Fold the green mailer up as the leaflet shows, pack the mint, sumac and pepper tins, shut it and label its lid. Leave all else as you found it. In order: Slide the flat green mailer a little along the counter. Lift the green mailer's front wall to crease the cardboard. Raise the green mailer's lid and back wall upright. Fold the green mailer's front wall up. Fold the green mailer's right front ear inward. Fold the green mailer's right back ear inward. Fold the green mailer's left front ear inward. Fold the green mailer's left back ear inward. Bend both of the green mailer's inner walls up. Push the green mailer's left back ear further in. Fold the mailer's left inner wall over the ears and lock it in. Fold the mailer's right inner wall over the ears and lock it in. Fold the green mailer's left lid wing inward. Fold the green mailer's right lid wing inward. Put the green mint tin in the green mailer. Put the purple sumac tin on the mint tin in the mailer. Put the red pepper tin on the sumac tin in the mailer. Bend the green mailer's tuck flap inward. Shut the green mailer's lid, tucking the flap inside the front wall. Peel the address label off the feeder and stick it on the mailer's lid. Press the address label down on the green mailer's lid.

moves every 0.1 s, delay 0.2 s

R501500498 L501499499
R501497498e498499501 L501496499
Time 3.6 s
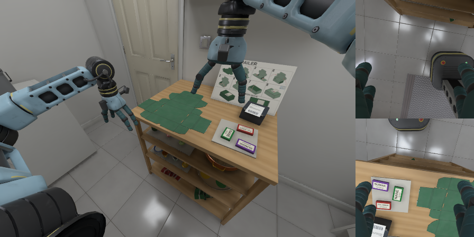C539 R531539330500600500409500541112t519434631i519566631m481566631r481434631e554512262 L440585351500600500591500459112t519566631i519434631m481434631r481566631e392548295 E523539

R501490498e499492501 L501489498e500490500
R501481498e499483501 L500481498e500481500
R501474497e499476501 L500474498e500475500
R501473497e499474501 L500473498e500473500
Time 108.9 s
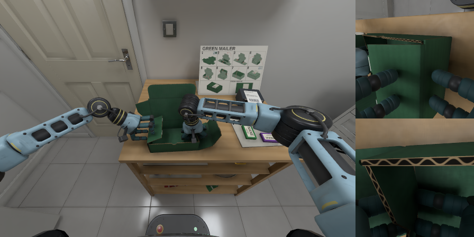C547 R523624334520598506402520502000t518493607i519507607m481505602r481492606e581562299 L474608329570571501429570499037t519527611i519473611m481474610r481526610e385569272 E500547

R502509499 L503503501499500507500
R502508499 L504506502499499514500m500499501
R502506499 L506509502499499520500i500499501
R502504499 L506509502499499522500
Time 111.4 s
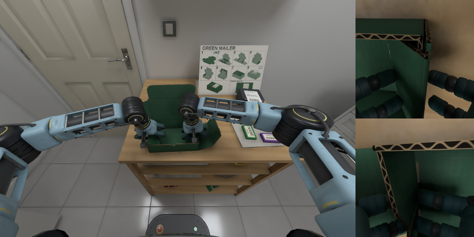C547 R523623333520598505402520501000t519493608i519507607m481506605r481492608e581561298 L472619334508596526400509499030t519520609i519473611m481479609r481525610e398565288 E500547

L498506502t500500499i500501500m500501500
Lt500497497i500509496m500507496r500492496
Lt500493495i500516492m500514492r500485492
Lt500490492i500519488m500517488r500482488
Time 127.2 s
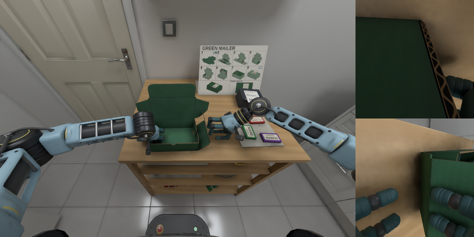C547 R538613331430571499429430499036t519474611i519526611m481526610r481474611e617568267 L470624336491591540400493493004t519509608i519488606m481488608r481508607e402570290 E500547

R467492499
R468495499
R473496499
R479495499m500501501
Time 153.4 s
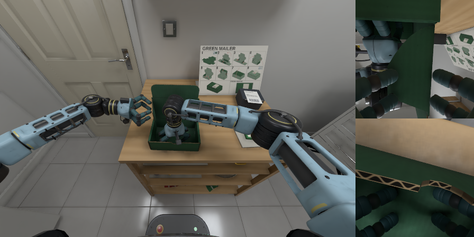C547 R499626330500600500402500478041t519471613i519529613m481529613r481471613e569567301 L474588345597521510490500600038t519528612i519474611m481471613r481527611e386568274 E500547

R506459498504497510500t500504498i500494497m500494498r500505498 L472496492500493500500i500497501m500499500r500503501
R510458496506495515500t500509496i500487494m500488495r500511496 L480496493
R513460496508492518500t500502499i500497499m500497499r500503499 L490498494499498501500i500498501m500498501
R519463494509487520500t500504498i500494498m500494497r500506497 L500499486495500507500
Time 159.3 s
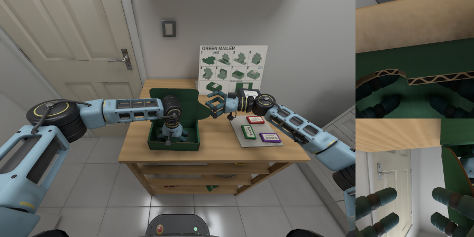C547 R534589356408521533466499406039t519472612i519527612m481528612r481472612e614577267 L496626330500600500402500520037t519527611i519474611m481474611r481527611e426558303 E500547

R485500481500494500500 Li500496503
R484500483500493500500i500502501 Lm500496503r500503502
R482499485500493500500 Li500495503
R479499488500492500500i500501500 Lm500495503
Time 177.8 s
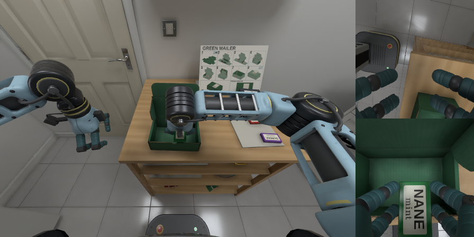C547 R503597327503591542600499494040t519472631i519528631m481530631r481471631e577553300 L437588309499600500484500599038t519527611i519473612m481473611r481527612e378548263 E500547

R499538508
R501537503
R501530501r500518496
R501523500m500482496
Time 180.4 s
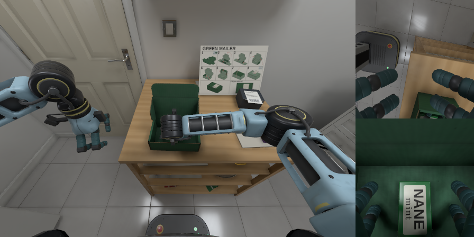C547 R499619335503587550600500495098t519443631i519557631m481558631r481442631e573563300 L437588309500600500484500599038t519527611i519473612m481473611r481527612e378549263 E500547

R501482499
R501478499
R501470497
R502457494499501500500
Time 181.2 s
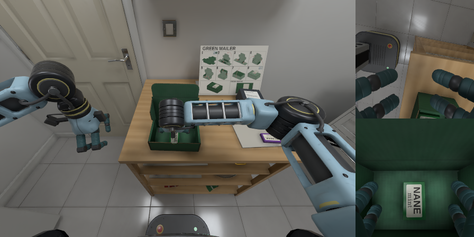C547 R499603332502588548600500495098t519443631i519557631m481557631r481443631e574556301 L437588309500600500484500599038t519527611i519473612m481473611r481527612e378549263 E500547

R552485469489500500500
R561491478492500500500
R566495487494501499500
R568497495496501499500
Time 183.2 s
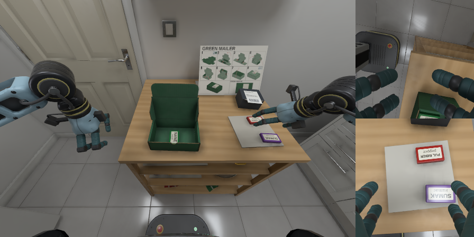C547 R599590330502589546600501493098t519443631i519557631m481557631r481443631e628551236 L437588309500600500484500599038t519527611i519473612m481473611r481527612e378549263 E500547

R524529503
R511523501
hold
hold
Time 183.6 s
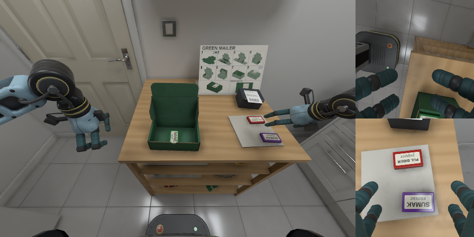C547 R612596332503587549600501492098t519443631i519557631m481557631r481443631e627551231 L437587309499600500484500599038t519527611i519473612m481473611r481527612e378548263 E500547

hold
hold
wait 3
R499499499
hold
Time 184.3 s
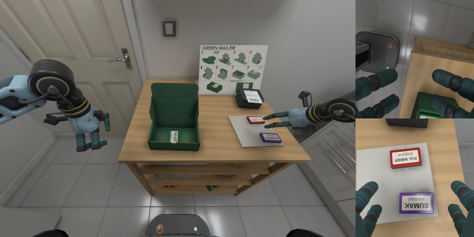C547 R613598332504587550600500492098t519443631i519557631m481557631r481443631e628551230 L437587309499600500484500599038t519527611i519473612m481473611r481527612e378548263 E500547

hold
R500512500
R500526500
R501537500500501500500
R501539500
R501534499
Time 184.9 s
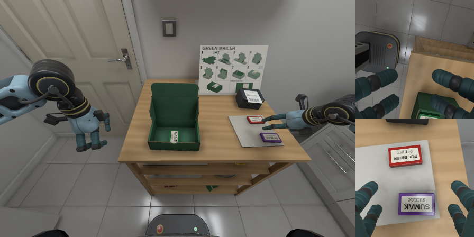C547 R613602333504587549600500492098t519443631i519557631m481557631r481443631e628551231 L437587309499600500484500599038t519527611i519473612m481473611r481527612e378548263 E500547

R500527499
R500520499
R499517499
R499511499
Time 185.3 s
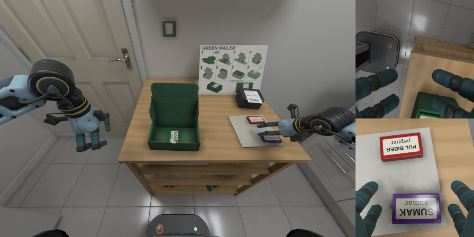C547 R613613333504587549600500491098t519443631i519557631m481557631r481443631e628552232 L437587309499600500484500599038t519527611i519473612m481473611r481527612e378548263 E500547

hold
R500502499
hold
hold
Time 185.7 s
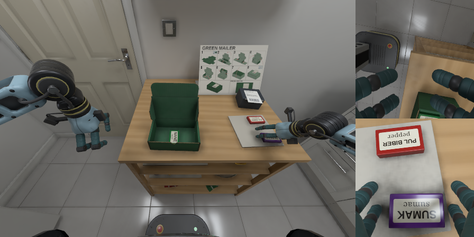C547 R613617333504587549600500491098t519443631i519557631m481557631r481443631e628552233 L437587309499600500484500599038t519527611i519473612m481473611r481527612e378548263 E500547

hold
Rt500512500i500489500m500488500r500512500
hold
Rt500510500i500489500m500489500r500511500
Rt500505500i500491500m500491500r500509500
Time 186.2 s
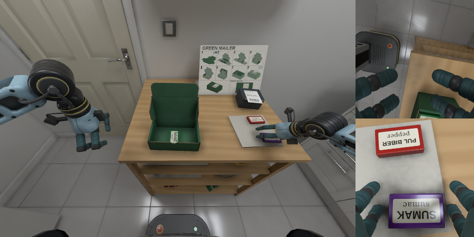C547 R613617333504587549600500491087t519449631i519552632m481552631r481448631e628552233 L437587309499600500484500599038t519527611i519473612m481473611r481527612e378548263 E500547

Rt500514500i500478499m500478499r500522499
Rt500521498i500468496m500466496r500534496
Rt500497500i500504500m500498500r500502500
Ri500515500
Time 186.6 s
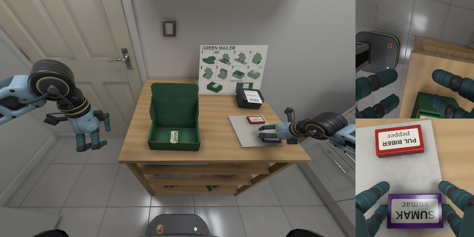C547 R613617333504587549600500491056t519462631i519535631m481546631r481455631e628552233 L437587309499600500484500599038t519527611i519473612m481473611r481527612e378548263 E500547

hold
Rm500496500
Rr500504500
Rm500495500
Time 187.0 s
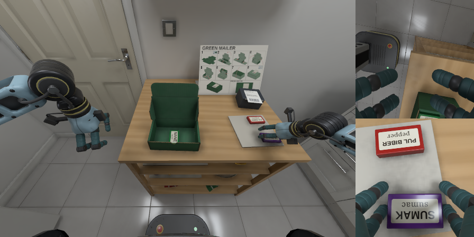C547 R613617333504587549600500491069t519456631i519542631m481547631r481453631e628552233 L437587309499600500484500599038t519527611i519473612m481473611r481527612e378548263 E500547

Rr500505500
Rm500494500
R499495499r500506500
R499488499m500494500
R500482499m500494500r500507500
R500478499m500493500
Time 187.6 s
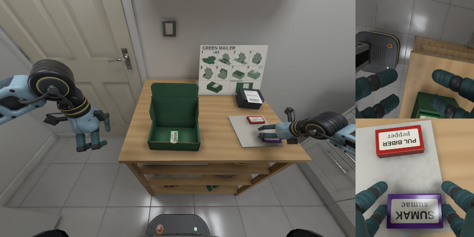C547 R613617333504587549600500491072t519456631i519544631m481546631r481454631e628552233 L437587309499600500484500599038t519527611i519473612m481473611r481527612e378548263 E500547

R500477499r500508500
R500476499m500492500
R499480499
Rr500509500
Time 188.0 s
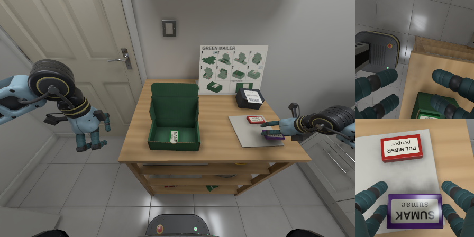C547 R613610333504587550600500491072t519456631i519544631m481546631r481454631e628551232 L437587309499600500484500599038t519527611i519473612m481473611r481527612e378548263 E500547

R499494499m500491500
hold
Rm500490500r500510500
hold
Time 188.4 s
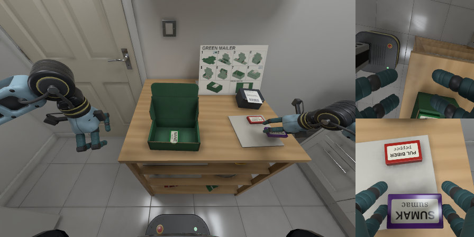C547 R613606333504587550600500491072t519456631i519544631m481546631r481454631e628551231 L437587309499600500484500599038t519527611i519473612m481473611r481527612e378548263 E500547

R500495499
R500477499m500489500r500511500
R496458498
R479458495499500499500
R459471491497499500500m500488500r500512500
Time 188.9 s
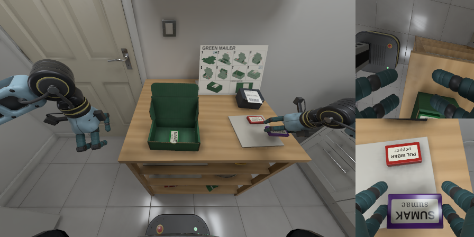C547 R613603333504587549600500491072t519456631i519544631m481546631r481454631e628551231 L437587309499600500484500599038t519527611i519473612m481473611r481527612e378548263 E500547

R443485489496499500500
R435493488495499500500
R431497487495499500500m500487500r500513500
R430498487495499500500
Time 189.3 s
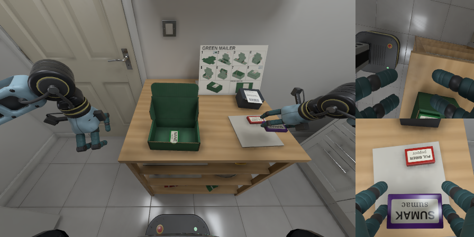C547 R600593331504588547600500492072t519456631i519544631m481546631r481454631e628551233 L437587309499600500484500599038t519527611i519473612m481473611r481527612e378548263 E500547

R430498486495499501500e492504546 Le501500500
R430497486495499501500m500486500e488503551
R431497486495499501500r500514500e483501556
R431498486495499500500e476502560
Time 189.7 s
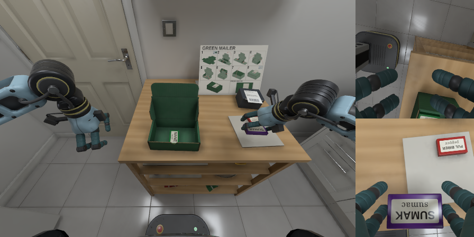C547 R577593327504591542600500492072t519456631i519544631m481546631r481454631e627553245 L437587309499600500484500599038t519527611i519473612m481473611r481527612e378548263 E500547

R430498486495499500500e471500562
R430498487495499500500m500485499r500515499
R430499487496499501500
R430501488
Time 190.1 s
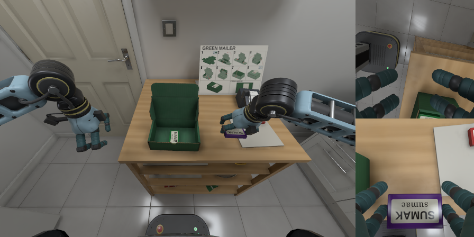C547 R555592323503593537600499493072t519456631i519544631m481546631r481454631e621553264 L437587309499600500484500599038t519527611i519473612m481473611r481527612e378548263 E500547

R430502489
R430502492501499501500m500484500r500516500
R430503496502499501500
R431503502504500500500
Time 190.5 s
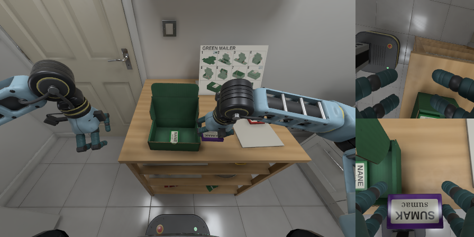C547 R532593320503594534600499494072t519456631i519544631m481545631r481454631e606553284 L437588309499600500484500599038t519527611i519473612m481473611r481527612e378548263 E500547

R435505513507500501500r500517500
R441509523510500501500m500483500
R453518533512499501500
R466527538513499501500r500517499
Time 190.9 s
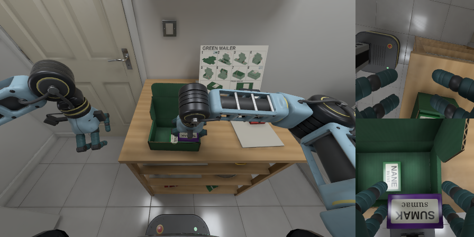C547 R510594323504592538600499493072t519456631i519544631m481546631r481455631e586553297 L437588309499600500484500599038t519527611i519473612m481473611r481527612e378548263 E500547

R481531530m500482499r500518499
R492531518506499501500
R499529509
R501528504
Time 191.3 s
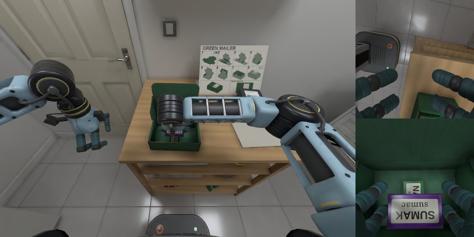C547 R499603334504588548600499493072t519456631i519544631m481545631r481455631e573555301 L437588309499600500484500599038t519527611i519473612m481473611r481527612e379548263 E500547

R502523502m500481499r500519499
R502518500
R501514499
R501511499
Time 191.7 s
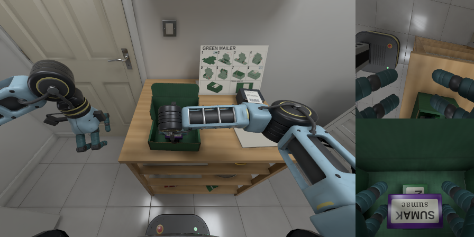C547 R498611335503587550600500494072t519456631i519544631m481545631r481455631e573559301 L437588309500600500484500599038t519527611i519473612m481473611r481527612e378548263 E500547

R501508499m500480499r500520499
hold
Rm500480498
hold
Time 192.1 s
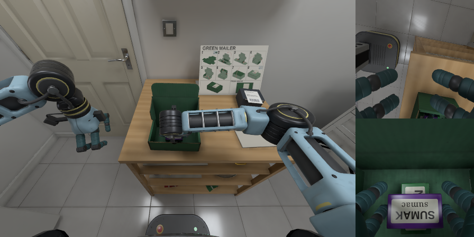C547 R498615335503587550600500494072t519456631i519544631m481545631r481455631e573561300 L437588309500600500484500599038t519527611i519473612m481473611r481527612e378548263 E500547

Rm500479498r500521499
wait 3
R503499499r500522498
Rm500479498
hold
Rm500478498
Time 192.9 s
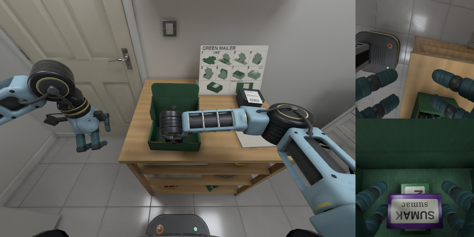C547 R499615335503587550600500494072t519456631i519544631m481545631r481455631e573562300 L437588309500600500484500599038t519527611i519473612m481473611r481527612e378548263 E500547

Rr500523498
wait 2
Rt500488500i500513500m500490502r500510502
Rt500487500m500493503r500507503
Rm500495503r500505503
Rm500497502r500504502
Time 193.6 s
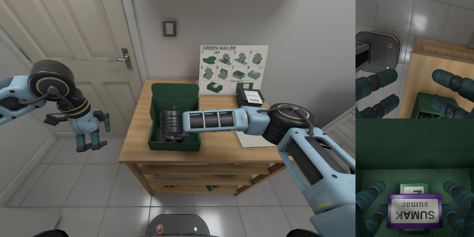C547 R499615335503587550600500494084t519450632i519550631m481546632r481454632e573562300 L437588309500600500484500599038t519527611i519473612m481473611r481527612e378548262 E500547

Rm500499501r500502501
Rm500501501r500500501
Rm500502500r500498500
Rm500504499r500496499
Rm500507498r500493498
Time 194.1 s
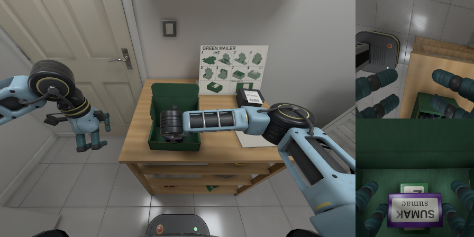C547 R499615335503587550600500494097t519443631i519557631m481548634r481453634e573562300 L437588309500600500484500599038t519527611i519473612m481473611r481527612e378548263 E500547

Rm500508498r500492498
R501495499
R501488499r500496499
R501482499m500502499
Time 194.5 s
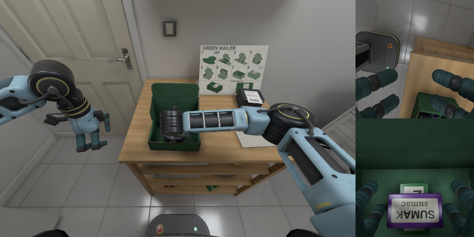C547 R499615335503587550600500494097t519443631i519557631m481553632r481447632e573562300 L437588309500600500484500599038t519527611i519473612m481473611r481527612e378548263 E500547

R501478499
R502471494499500500500
R503459486497500500500
R511455476494500500500
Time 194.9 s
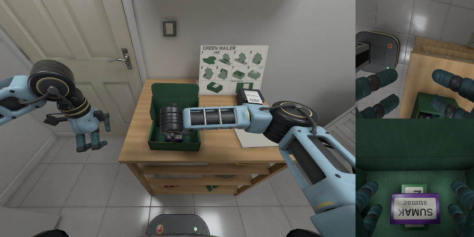C547 R499611335503587550600500494097t519443631i519557631m481557631r481444631e573560300 L437588309500600500484500599038t519527611i519473612m481473611r481527612e378548263 E500547

R523461466491500500500
R538472464489500500500
R551483469490501500500
R560490477491501499500
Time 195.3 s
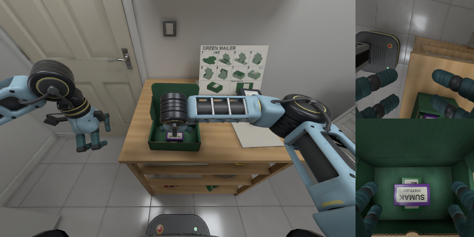C547 R501598329502589545600500494097t519443631i519557631m481557631r481444631e577554300 L437588309500600500484500599038t519527611i519473612m481473611r481527612e379548262 E500547

R566494485493501499500
R568496492
R569496499
R569496506499500499500
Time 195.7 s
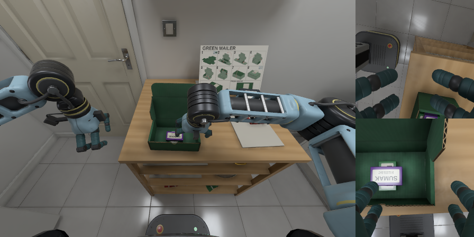C547 R518593320502593537600500494097t519443631i519557631m481557631r481444631e593553294 L437588309500600500484500599038t519527611i519473612m481473611r481527612e378548263 E500547

R568497512
R566497519501499499500
R563497526503499499500
R560496532504499499500
